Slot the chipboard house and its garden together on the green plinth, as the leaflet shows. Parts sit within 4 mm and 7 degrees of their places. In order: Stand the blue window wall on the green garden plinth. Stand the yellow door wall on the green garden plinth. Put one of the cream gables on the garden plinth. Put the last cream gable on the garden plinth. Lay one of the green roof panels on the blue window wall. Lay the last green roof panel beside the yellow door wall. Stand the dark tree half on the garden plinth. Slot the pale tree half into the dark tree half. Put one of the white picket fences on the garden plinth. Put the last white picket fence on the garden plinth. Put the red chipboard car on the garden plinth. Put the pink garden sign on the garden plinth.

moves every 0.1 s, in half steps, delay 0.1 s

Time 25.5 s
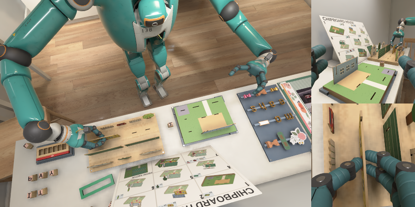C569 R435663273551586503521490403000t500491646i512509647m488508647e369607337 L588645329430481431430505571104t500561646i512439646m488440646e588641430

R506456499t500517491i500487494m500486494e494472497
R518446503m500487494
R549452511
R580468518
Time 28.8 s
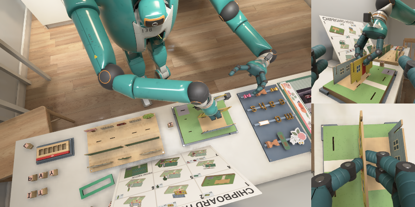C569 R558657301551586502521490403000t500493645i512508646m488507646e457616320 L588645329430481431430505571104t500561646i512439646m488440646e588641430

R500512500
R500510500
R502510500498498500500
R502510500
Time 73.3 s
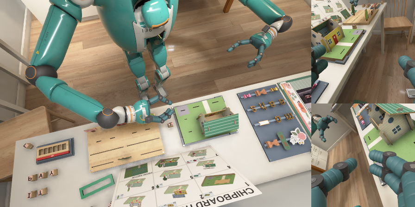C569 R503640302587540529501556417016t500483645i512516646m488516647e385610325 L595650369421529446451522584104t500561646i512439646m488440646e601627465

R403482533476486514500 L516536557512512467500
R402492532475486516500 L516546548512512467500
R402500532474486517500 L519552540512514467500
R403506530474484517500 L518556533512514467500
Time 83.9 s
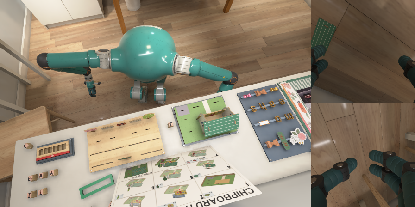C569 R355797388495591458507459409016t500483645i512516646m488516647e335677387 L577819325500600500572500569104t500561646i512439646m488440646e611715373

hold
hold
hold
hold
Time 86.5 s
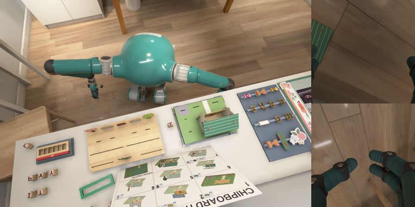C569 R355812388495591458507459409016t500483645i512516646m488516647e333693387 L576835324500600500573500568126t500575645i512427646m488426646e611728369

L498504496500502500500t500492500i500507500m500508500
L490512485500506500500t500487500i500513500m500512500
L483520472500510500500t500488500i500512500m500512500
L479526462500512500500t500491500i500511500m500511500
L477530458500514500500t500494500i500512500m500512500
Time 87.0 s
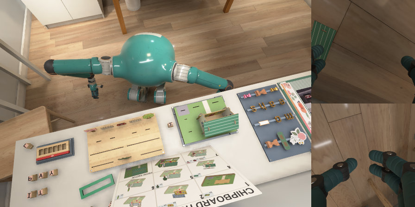C569 R355812388495591458507459409016t500483645i512516646m488516647e333693387 L573838320500600500577500564106t500562646i512439647m488439647e608735366

L477532458500514500500t500494500i500512500m500512500
L477532458500514500500t500494500i500512500m500511500
L477532458498514500500t500493500i500512495m500512496
L475530459498516500500t500493500i500505500m500507498
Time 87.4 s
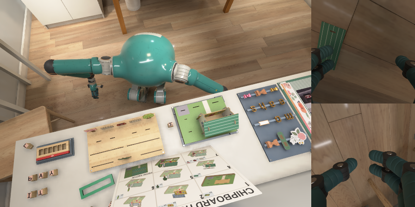C569 R355812388495591458507459409016t500483645i512516646m488516647e333693387 L568845310500600500583500556085t500555646i512453646m488452647e602745360

L475530457500516500500t500492500i500505495m500506495
L477532454500514500500t500491497i500502497
L477532456500514500500t500495497i500501499m500501499
L477530460500514500500t500491500i500508498m500508498
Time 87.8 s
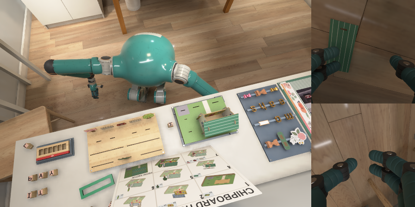C569 R355812388495591458507459409016t500483645i512516646m488516647e333693387 L563852301500600500589500545067t500545644i512460642m488461642e595753353

L477530460500514500500t500497496i500500499m500500499
L479532462498514498500t500490500i500506499m500506499
L482534468498512498500t500502499i500496500m500496500
L485534476500508500500t500503499
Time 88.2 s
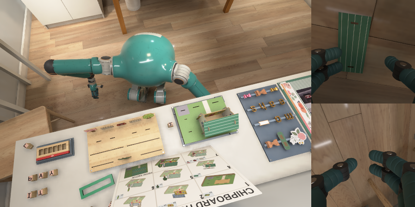C569 R355812388495591458507459409016t500483645i512516646m488516647e333693387 L558858293500600500593500536058t500539642i512463641m488464641e588758348

L488534481500506500500t500504497
L492532485
L495532491500502500500
L497530494500502500500
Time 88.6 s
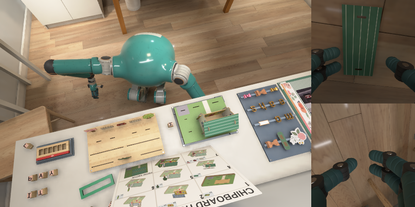C569 R355812388495591458507459409016t500483645i512516646m488516647e333693387 L555866288500600500595500532063t500541640i512460641m488461641e579764343

L498528496
L500526500
L500522500
L500516500
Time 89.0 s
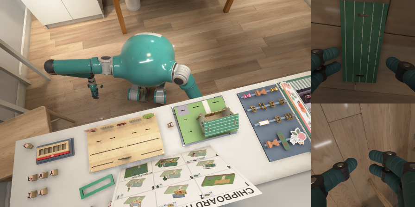C569 R355812388495591458507459409016t500483645i512516646m488516647e333693387 L555872288500600500595500531063t500541640i512460641m488461641e575766342

L500508500
hold
hold
L500500500
L498504502
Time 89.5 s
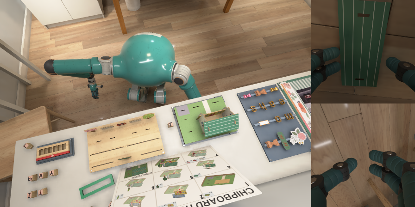C569 R355812388495591458507459409016t500483645i512516646m488516647e333693387 L555874288500600500595500531063t500541640i512460641m488461641e574767342

L498508502500502500500
L498510504
L498510504
L496510504
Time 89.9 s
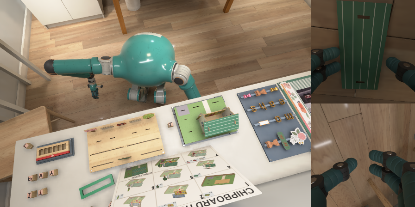C569 R355812388495591458507459409016t500483645i512516646m488516647e333693387 L555876289500600500595500530063t500541640i512460641m488461641e573768342

L496508504
L496508504
L498510504
L498508502
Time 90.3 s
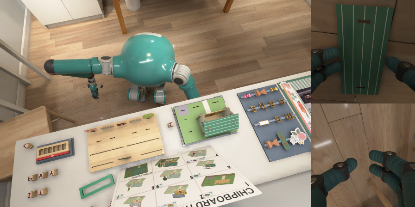C569 R355812388495591458507459409016t500483645i512516646m488516647e333693387 L554878290500600500595500530063t500541640i512460641m488461641e572769342

L500506500
L500506500
L500506500
L500506500
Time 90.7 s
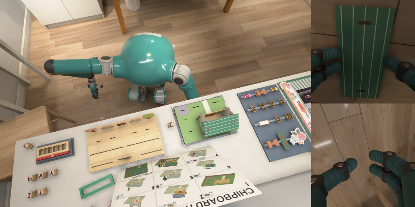C569 R355812388495591458507459409016t500483645i512516646m488516647e333693387 L554879290500600500595500530063t500541640i512460641m488461641e570769342

L500500500
hold
hold
hold
hold
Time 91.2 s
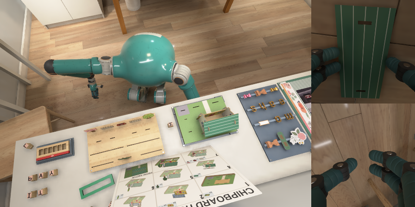C569 R355812388495591458507459409016t500483645i512516646m488516647e333693387 L554879290500600500595500530063t500541640i512460641m488461641e571769342

hold
L500506500t500499499i500503497m500502497
L500514500t500495493i500505493m500505493
L500516502i500505493
L500516500t500497500i500500501m500500501
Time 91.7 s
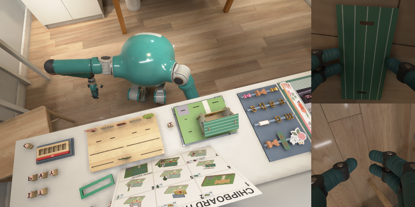C569 R354812389495591458507459409016t500483645i512516646m488516647e333693387 L554881290501600500595499530058t500539634i512464635m488464635e569770342

L500512500t500497503i500502502m500502502
L500514502t500496503i500503501m500503501
hold
Lt500494500i500504499m500504499
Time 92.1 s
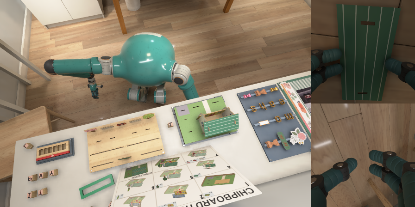C569 R354812389495591458507459409016t500483645i512516646m488516647e333693387 L554880290501600500595499530058t500539635i512464636m488464636e569770341

Lt500493500m500505499
hold
Lt500492500i500506499m500506499
hold
L498512502
L498508502
L500504502
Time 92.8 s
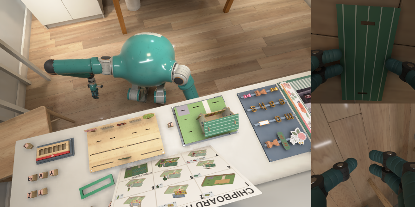C569 R354812389495591458507459409016t500483645i512516646m488516647e333693387 L554880290502600500595498530058t500539635i512465635m488464635e569770341

L500500502
L498494500
L498488500
L500480500
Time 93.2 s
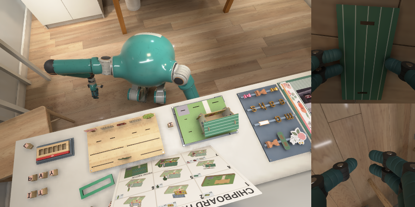C569 R355812388495591458507459409016t500483645i512516646m488516647e333693387 L554879290501600500595499530057t500539637i512464636m488464636e571769342

L500476502
L502474500
L500472500t500491497
L500482500
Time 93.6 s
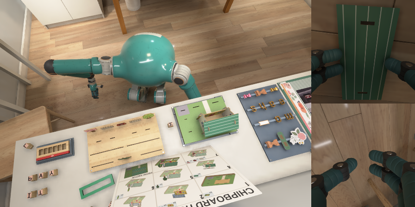C569 R355812388495591458507459409016t500483645i512516646m488516647e333693387 L554874290500600500595500530057t500539637i512465636m488465636e574768343

L500494500
hold
hold
R499502510 L505494509
R500506518 L509486521
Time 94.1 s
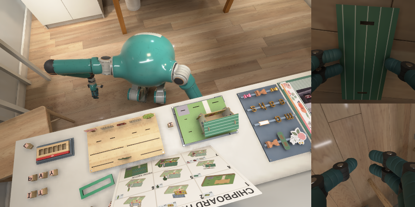C569 R355812388495591458507459409016t500483645i512516646m488516647e333693387 L554872290500600500595500530057t500538637i512464636m488464636e576767344

R499506524 L516478534
R499506524 L519472544
R501506524 L522468548
R499506524 L522466550
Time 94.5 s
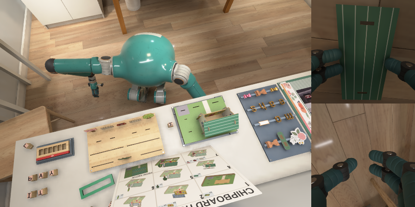C569 R354814393495591458507459409016t500483645i512516646m488516647e333695390 L557868297500600500595500530057t500538637i512464636m488464636e584763349

R499508524 L522466550
R499508524 L520464550
R499506524 L520464550
R499506524 L522462548
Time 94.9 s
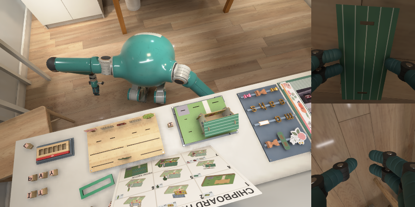C569 R354815399495591458507459409016t500483645i512516646m488516647e332698396 L562859309500600500595500530057t500538637i512464636m488464636e597753359

R501506524 L522462548
R501506524 L520460548
R498506520 L520460548
R500506516 L520462546
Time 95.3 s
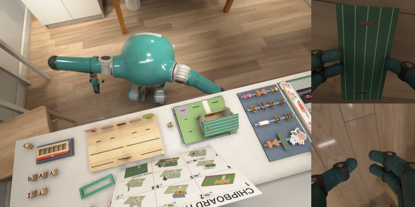C569 R354817404495591458507459409016t500483645i512516646m488516647e332699399 L567852319500600500595500531057t500538637i512464636m488464636e603745364

R499502510 L517466542
L516468534502502500500
R500500500 L511478525
L508488515
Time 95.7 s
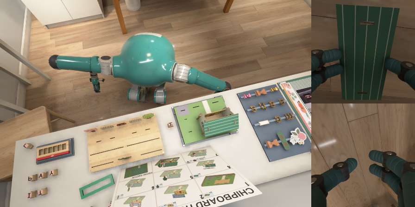C569 R354817406495591458507459409016t500483645i512516646m488516647e332700401 L571843328500600500595500530057t500538637i512464636m488464636e609733368

L503494508
L500498502
hold
hold
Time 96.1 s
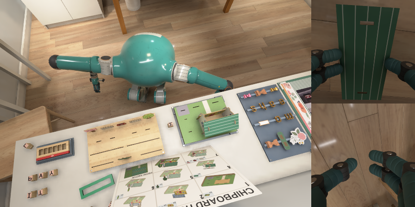C569 R354817406495591458507459409016t500483645i512516646m488516647e332700401 L572842330500600501595499530057t500538637i512464636m488464636e610731368

B500500501
B500500507
B500500519
B499500532
B499500545
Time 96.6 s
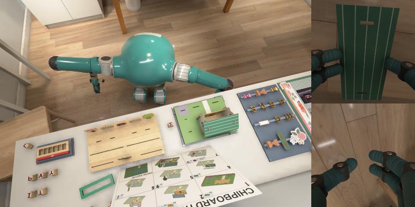C569 R355817401497591458510459409016t500483645i512516646m488516647e334700393 L575842333500600501594499534057t500538637i512464636m488464636e612731375

B499500555
B499500563
B499500569
B499500573
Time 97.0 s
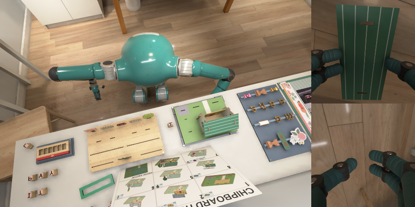C569 R359817384503591458523459412016t500483645i512516646m488516647e339700374 L587842349500600501588499547057t500538637i512464636m488464636e618731394

B499500574
B499500573
B499500568
B499500561
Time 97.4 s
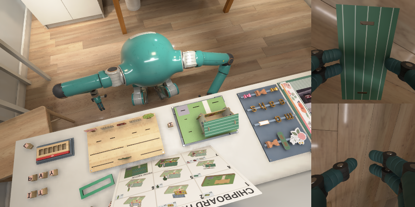C569 R371817359512591460543459419016t500483645i512516646m488516647e354700345 L601842376500600501575500566057t500538637i512464636m488464636e621731427

B499500552
B500500542
B500500529
B500500516
